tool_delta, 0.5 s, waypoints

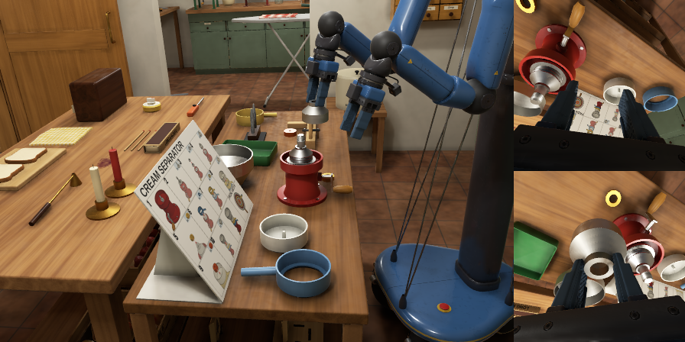R 154 414 1372, -22 97 -12, 50 1 -87, 37. L 223 432 1152, -37 92 -10, 25 0 -97, 56. Base. Camera 664, -2 42 91, 100 6 0

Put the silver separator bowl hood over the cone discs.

R389586514495499487463 L500500500 B500500500
